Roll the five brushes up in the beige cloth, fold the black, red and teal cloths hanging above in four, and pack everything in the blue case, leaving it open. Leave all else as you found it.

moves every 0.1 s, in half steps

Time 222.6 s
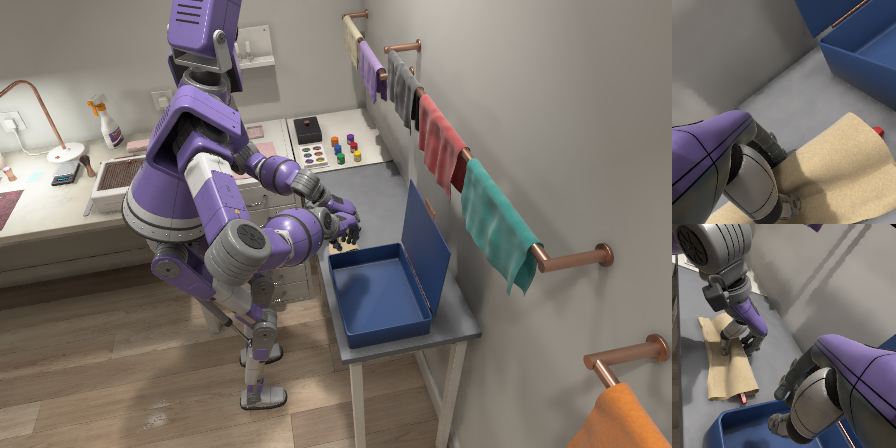C541 R491730489508599512553486584016t515531624i521562625m504563625r487563622e447652403 L492759534500600500401500484023t515472623i521434625m504434625r487437622e411714581

hold
Lt500496500r500501500
hold
Lt500497500
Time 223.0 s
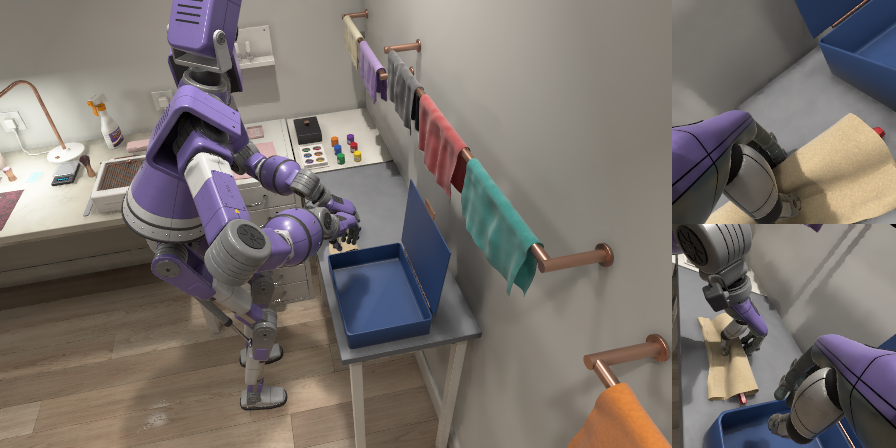C541 R491730489508599512553486584016t515531624i521562625m504563625r487563622e447652403 L492759534500600500401500484023t515472624i521434625m504435625r487438622e411714581

Li500502500
Lt500498500r500501500
Lt500499500
Lr500502500
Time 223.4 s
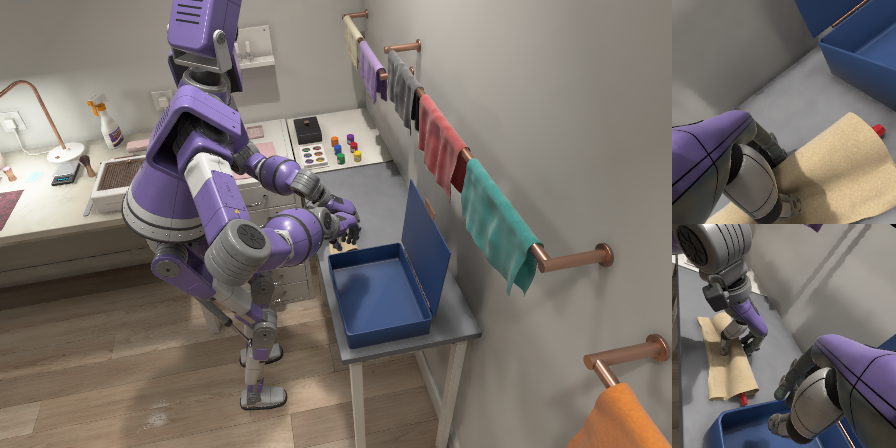C541 R491730489508599512553486584016t515531624i521562625m504563625r487563622e447652403 L492759534500600500401500484024t515473624i521434625m504435625r487438622e411714581

hold
Li500501500
Lt500499500
hold
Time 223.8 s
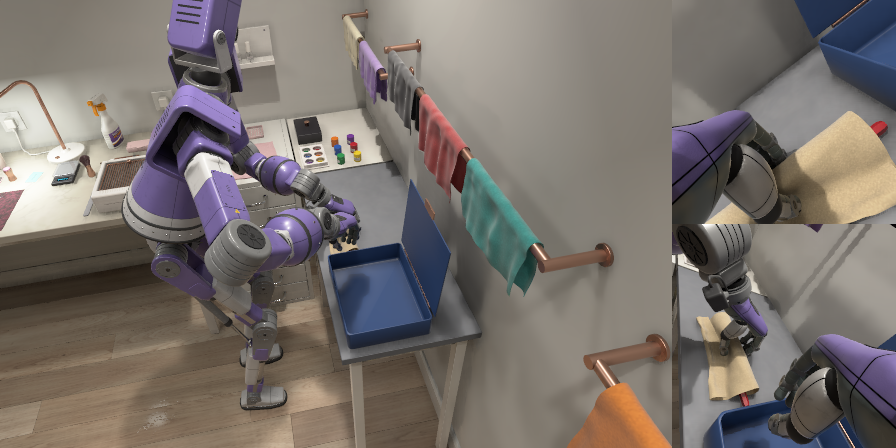C541 R491730489508599512553486584016t515531624i521562625m504563625r487563622e447652403 L492759534500600500401500484024t515474624i521434625m504435625r487440622e411714581

hold
hold
hold
hold
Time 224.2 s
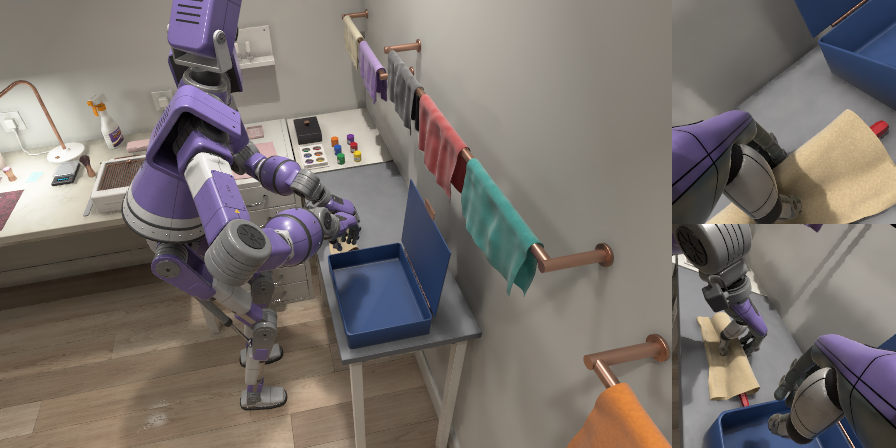C541 R491730489508599512553486584016t515531624i521562625m504563625r487563622e447652403 L492759534500600500401500484024t515474624i521434625m504435625r487440622e411714581

hold
hold
hold
hold
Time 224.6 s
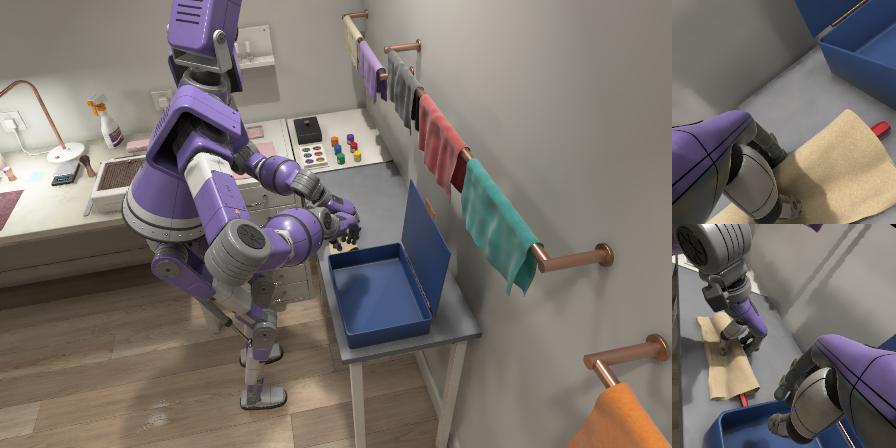C541 R491730489508599512553486584016t515531624i521562625m504563625r487563622e447652403 L492759534500600500401500484025t515474625i521434625m504435625r487440622e411714581

hold
hold
hold
hold
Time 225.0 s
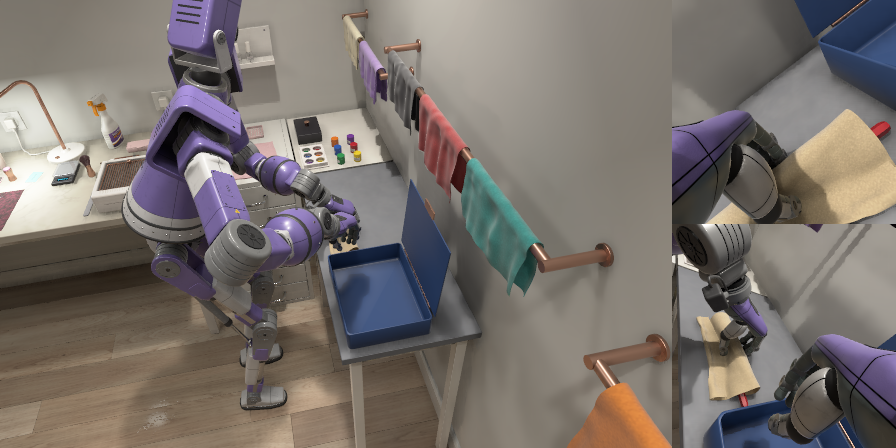C541 R491730489508599512553486584016t515531624i521562625m504563625r487563622e447652403 L492759534500600500401500484025t515474625i521434625m504435625r487440622e411714581

hold
hold
hold
hold
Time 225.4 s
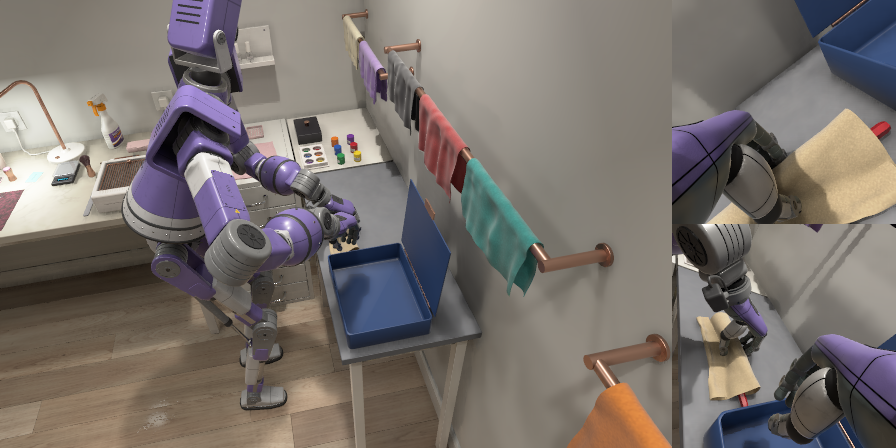C541 R491730489508599512553486584016t515531624i521562625m504563625r487563622e447652403 L492759534500600500401500484025t515474625i521434625m504435625r487440622e411714581

hold
hold
hold
hold
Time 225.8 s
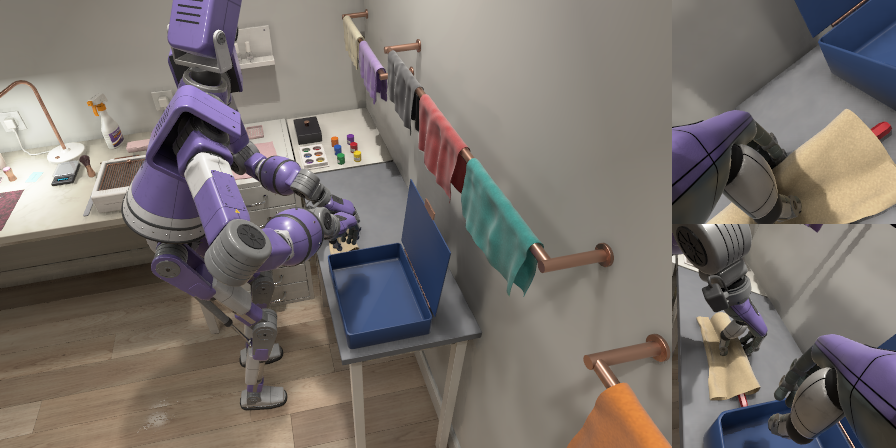C541 R491730489508599512553486584016t515531624i521562625m504563625r487563622e447652403 L492759534500600500401500484025t515474625i521434625m504435625r487440622e411714581

hold
hold
hold
hold
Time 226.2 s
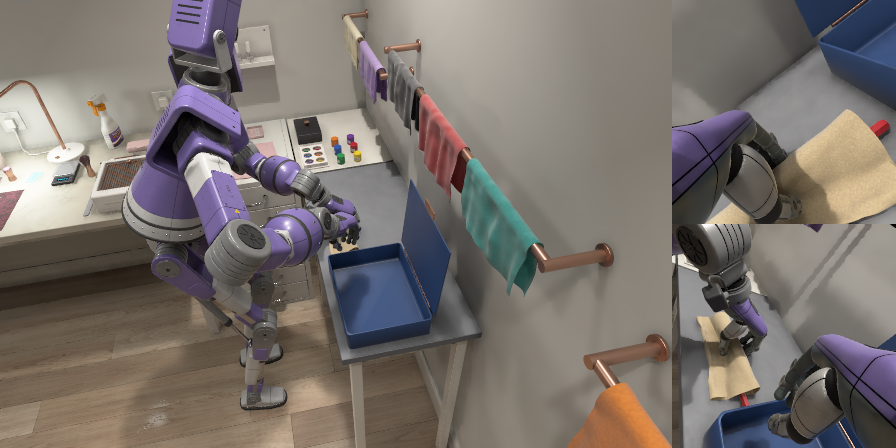C541 R491730489508599512553486584016t515531624i521562625m504563625r487563622e447652403 L492759534500600500401500484025t515475625i521434625m504435625r487440622e411714581

hold
hold
hold
hold
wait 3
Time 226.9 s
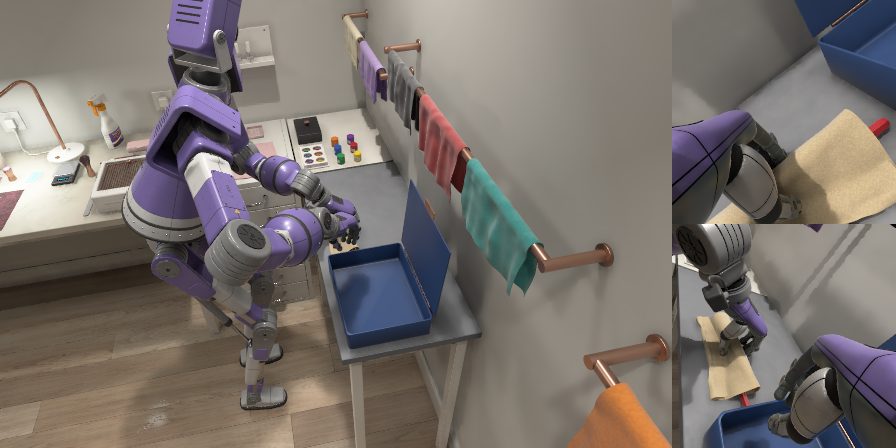C541 R491730489508599512553486584016t515531624i521562625m504563625r487563622e447652403 L492759534500600500401500484025t515475625i521434625m504435625r487440622e411714581

L500500500
L500496500
L501490503
L502486505
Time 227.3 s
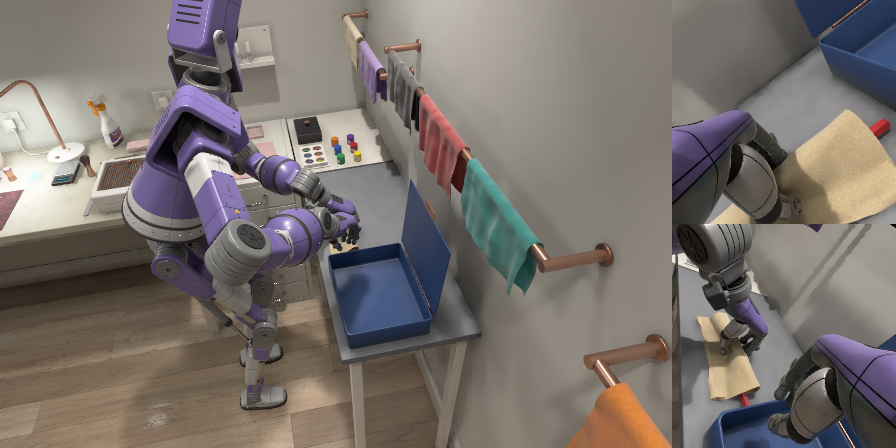C541 R491730489508599512553486584016t515531624i521562625m504563625r487563622e447652403 L492758535500600500401500484024t515474624i521435625m504435625r487440622e411714581

L502480507
L503476510
L503474514
L506472519
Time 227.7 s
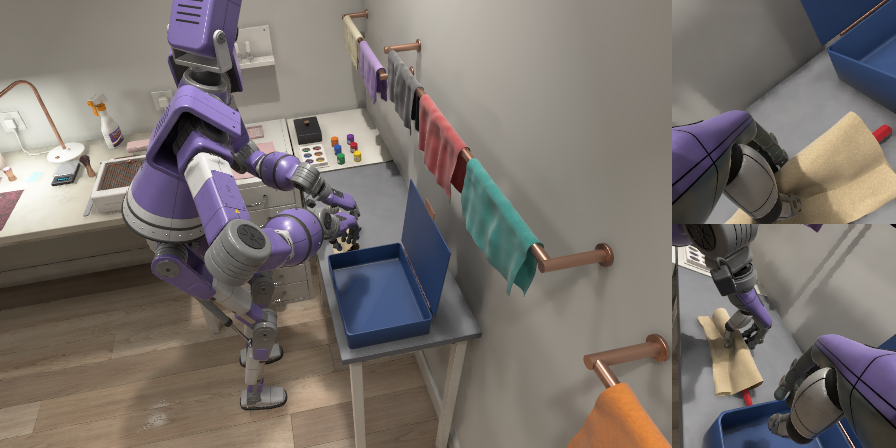C541 R491730489508599512553486584016t515531624i521562625m504563625r487563622e447652403 L492754537500600500401500484023t515473624i521435625m504435625r487440622e411714583

L506470525
L507468528
R501500504 L506470530
R503500510503498499500 L507470528t500501500i500497500m500497500r500493500
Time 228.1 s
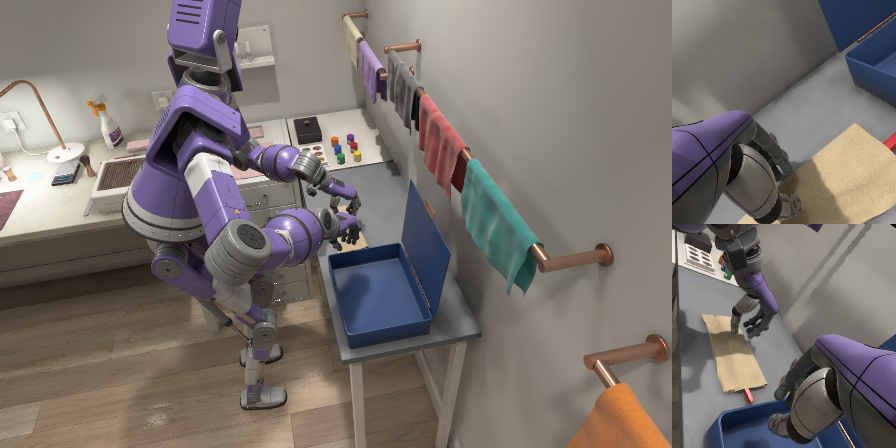C541 R491730489508599512553486584016t515531624i521562625m504563625r487563622e447652403 L493748541500600500401500484023t515473624i521435625m504435625r487440622e412713586

R504498518505494498500 L506470530
R506498525507492498500 L508470531r500494500e510492525
R509496535508492496500 L509472533e511492529
R510496542510490495500 L510476538
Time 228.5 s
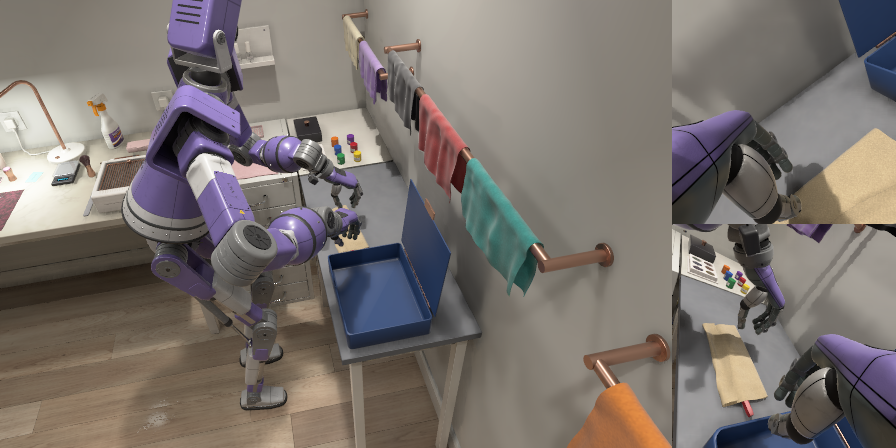C541 R492730495509598516549481585016t515531624i521562625m504563625r487563622e450654405 L495742548500600500401500484026t515474624i521432625m504432625r487433622e414712591

R511496546510488495500 L511482540501500498500
R511496546510488495500 L512486545
R511496546511488493500 L513490547
R512496545511488493500 L514492550501500498500
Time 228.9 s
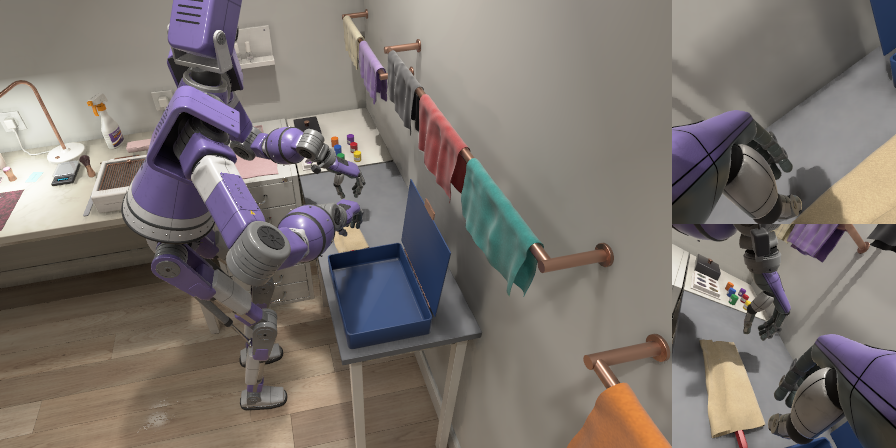C541 R495729504511596524541473587016t515531624i521562625m504563625r487563622e455658408 L498738557501600501401501484026t515474624i521432625m504432625r487433622e414710597

R512496545512488496500 L516492550
R512496543510488495500 L515492548499500497500
R510498538510490495500 L512492543499500497500
R507498532508492496500 L510494538501500498500
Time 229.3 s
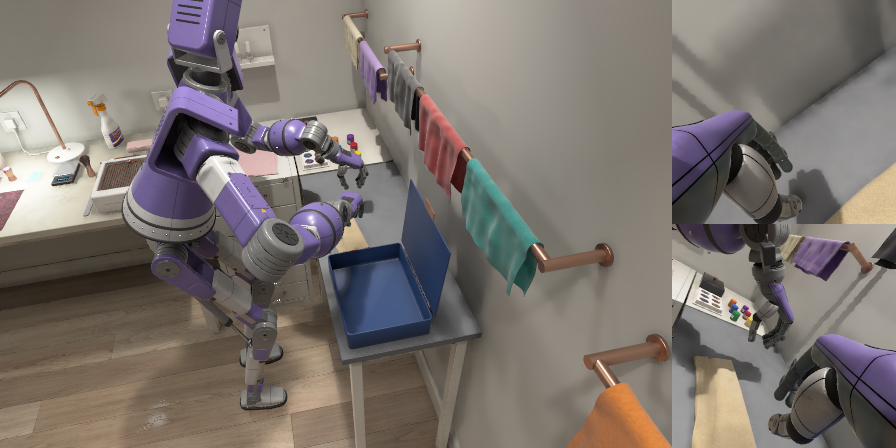C541 R497728514512594532532465588016t515531624i521562625m504563625r487563622e461661413 L501737567502600500401502484026t515474624i521432625m504432625r487433622e414707603

R505498523505494498500 L507496528
R503498514 L507498517
R502500505
R501500503502500501500
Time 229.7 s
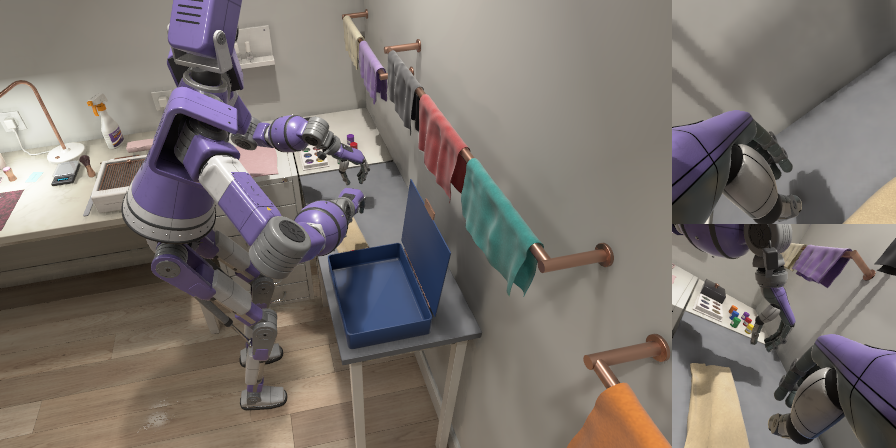C541 R498728517512593535530463588016t515531624i521562625m504563625r487563622e464661415 L502736571503600501401503484026t515474624i521432625m504432625r487433622e414706605

R500500500 L500500500
hold
Lt500503500i500497500m500497500r500497500
R498500495 L499502496t500509500i500492500m500492500r500491500
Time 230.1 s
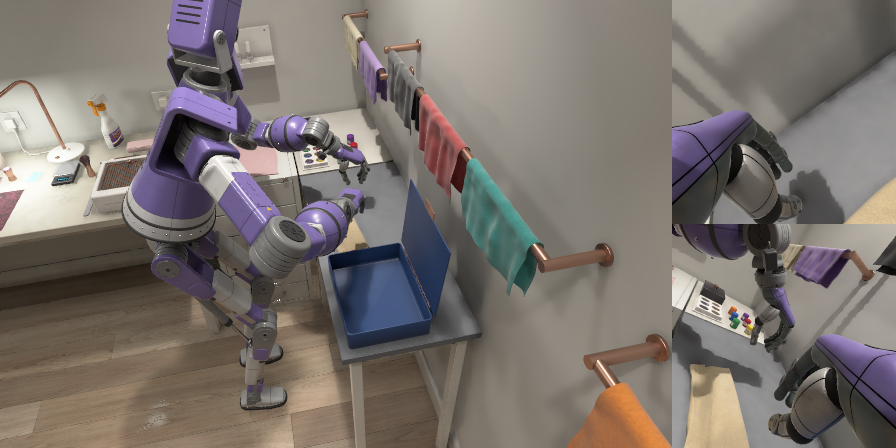C541 R498728517512593536530463588016t515531624i521562625m504563625r487563622e464661415 L502736571503600501401503484028t515474624i521432625m504431625r487432622e414706605

R498500489498502499500 L498504487500498500500t500514500i500487500m500487500r500487500
R497502473496502501500 L497508473t500516500i500484500m500484500r500486500
R495504460495504502500 L496512463499498502500t500514500i500486500m500487500r500486500
R493502449495506502500 L498514453499496502500i500492500
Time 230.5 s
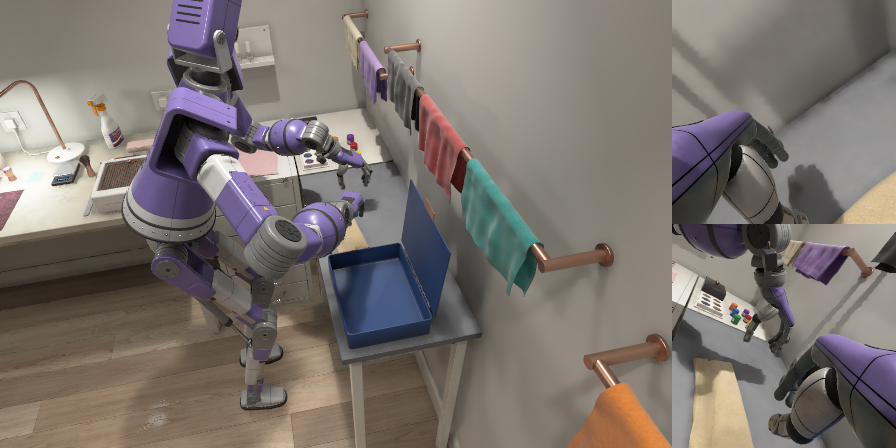C541 R497728512512594533531465588016t515531624i521562625m504563625r487563622e462659412 L501738566502600501402503483063t515492625i521414625m504414625r487415622e414708602

R491504443493506502500 L497516450499496502500e513512464
R491504442492504504500 L496516447499496502500e513512464
R492504440492506504500 L496516447499496502500
R494502440492506504500 L497516448499496502500
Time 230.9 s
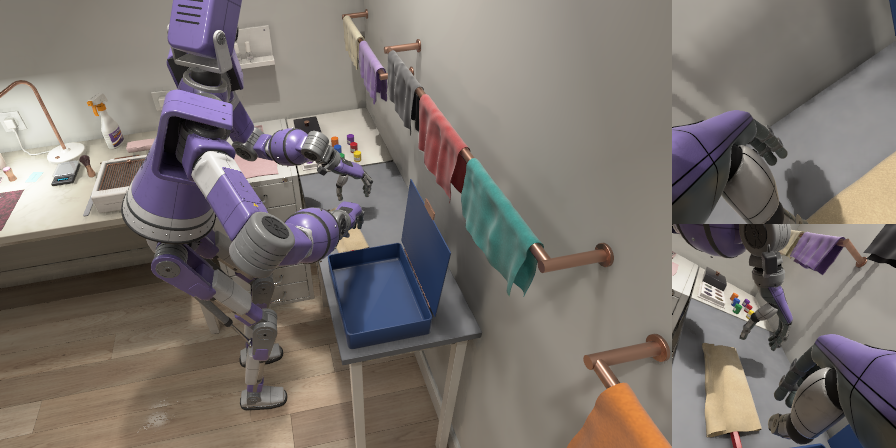C541 R496729500511595528535469588016t515531624i521562625m504563625r487563622e457652407 L501741556501600500402501480070t515496624i521411625m504411625r487410622e416711594

R492504440492506504500 L497518448
R494502447493506502500 L497518448499496502500
R492504452493504502500e493460491 L499518449
R495502466495502502500 L499516451500496500500e518502474
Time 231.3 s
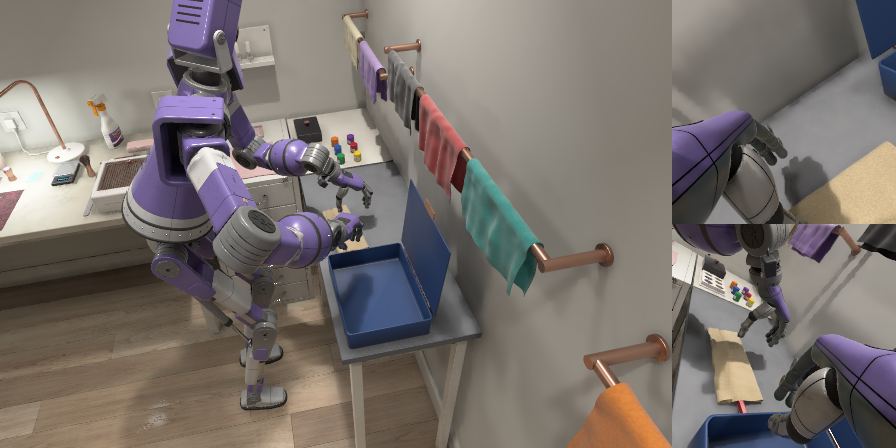C541 R494729489511597523539474588016t515531624i521562625m504563625r487563622e453644404 L500745545500600500403500477070t515496624i521411625m504411625r487410622e418713585

R499500478 L501516451e524498485
L500518453500496500500e520498480
L500518453500496500500e512502468
R500502500 L500518460
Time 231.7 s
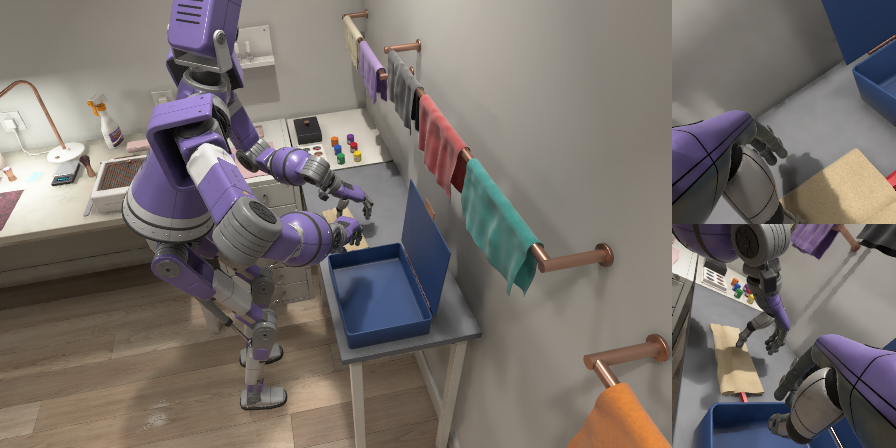C541 R494729486510597522540475588016t515531624i521562625m504563625r487563622e454641404 L500748535500600500403500475070t515496624i521411625m504411625r487410622e421713580

L500520466500498500500
L500522477
L501524485
L501524492
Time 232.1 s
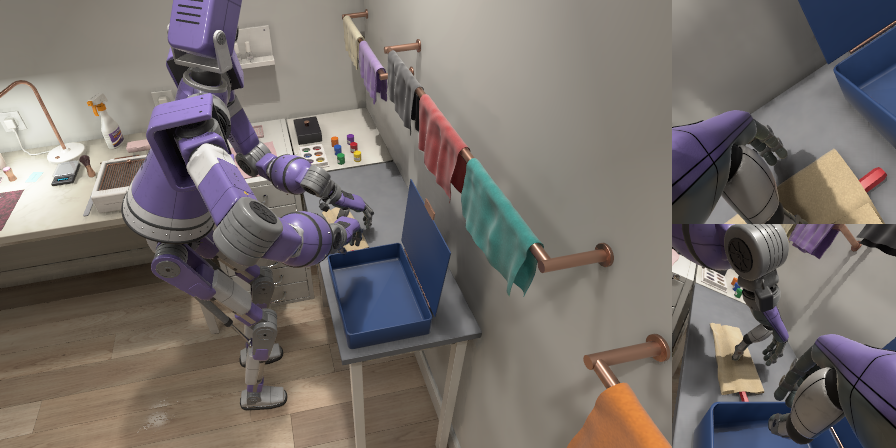C541 R494730486510597522540476588016t515531624i521562625m504563625r487563622e454641404 L500752530500600500404500474070t515496624i521411625m504411625r487410622e422713576

L499524496
L499522497
L500520500
L500518500
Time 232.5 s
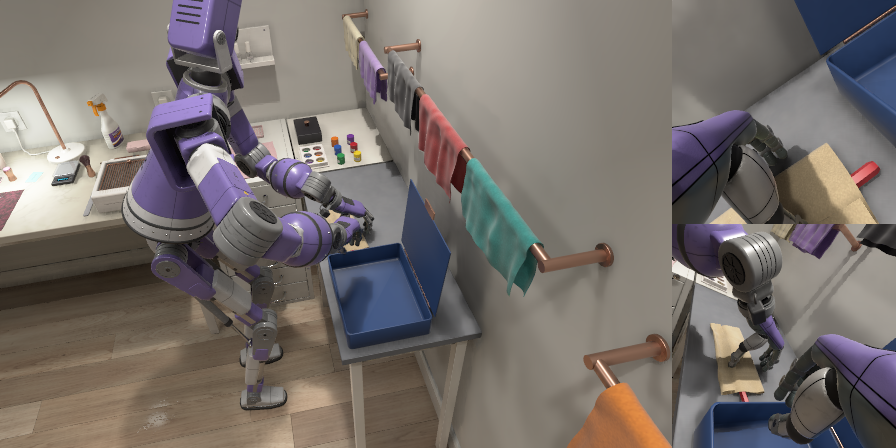C541 R494730486510597522540476588016t515531624i521562625m504563625r487563622e454641404 L500757529500600500403500474070t515496624i521411625m504411625r487410622e421713575

L500516500
L500510500
L500506500
Lt501499500
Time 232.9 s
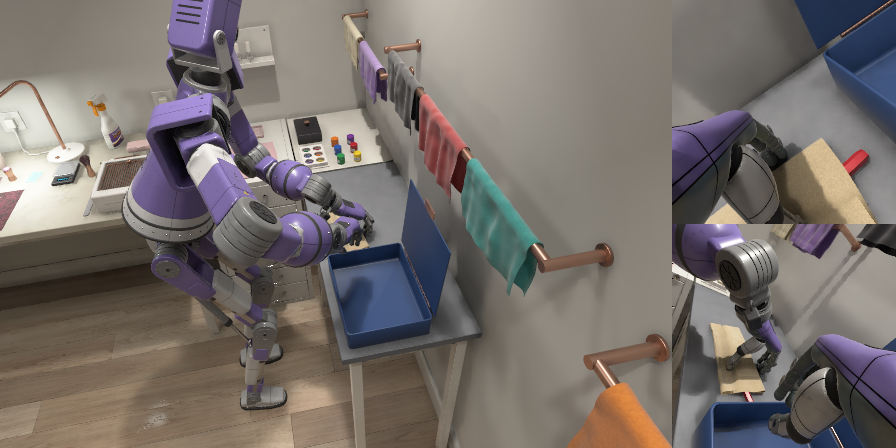C541 R494730486510597522540476588016t515531624i521562625m504563625r487563622e454641404 L500759529500600500403500474070t515497624i521411625m504411625r487410622e421714575

hold
hold
Lt500499500
Lt500498500i500502500m500502500r500501500
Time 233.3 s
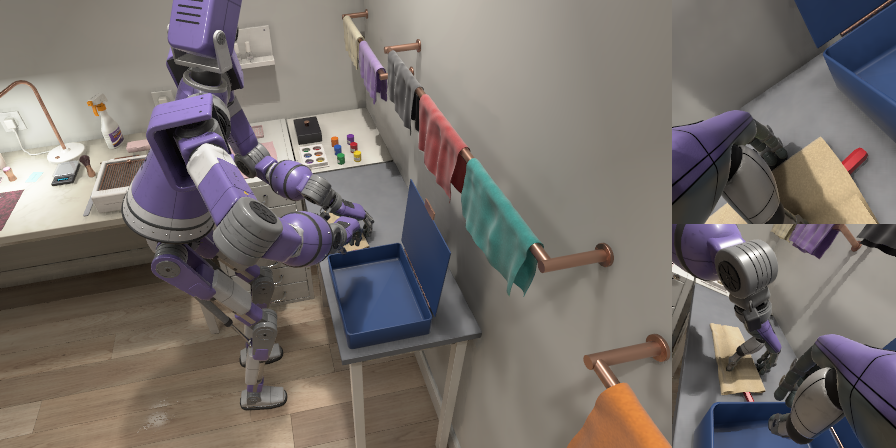C541 R494730486510597522540476588016t515531624i521562625m504563625r487563622e454641404 L500760529500600500403500474070t515496624i521411625m504411625r487410622e421714575

L500502500t500492500i500507500m500507500r500507500
L498502499t500488500i500512500m500512500r500512500
L496502499t500488500i500512500m500512500r500512500
L496502499t500494500i500506500m500502500r500505500
